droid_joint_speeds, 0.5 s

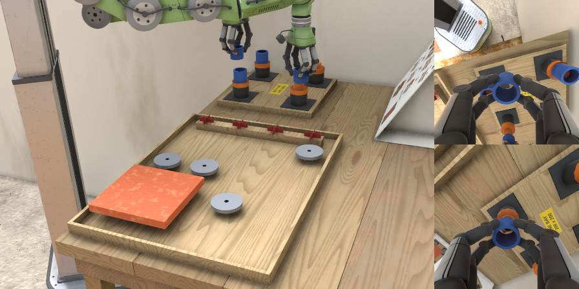R joints -5 56 23 18 140 119 33, 691 -135 933, 0 0 -100, -37 93 0, 21, tips 19 -18 146, 18 19 146, -18 22 146, -18 -22 146. L joints -18 4 82 28 118 149 -6, 528 56 969, 0 0 -100, 79 61 0, 22, tips 19 18 146, 18 -20 146, -18 -22 146, -18 21 146. Torso joints 689. Base. Camera 158 -1675 1515, 14 88 -46, 98 -19 -5

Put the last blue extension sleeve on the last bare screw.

[-0.01, -0.06, 0.04, 0.03, 0.00, 0.01, 0.00, 0.95, 0.000, 0.000, 0.002, 0.000, 0.000, 0.000, 0.000, 0.000, 0.000, 0.000, 0.000, -0.002, 0.00, 0.00, 0.00, 0.00, 0.00, 0.00, 0.00, 0.94, 0.000, 0.000, 0.000, 0.000, 0.000, 0.000, 0.000, 0.000, 0.000, 0.000, 0.000, 0.000, 0.000, 0.000, 0.000, 0.000]
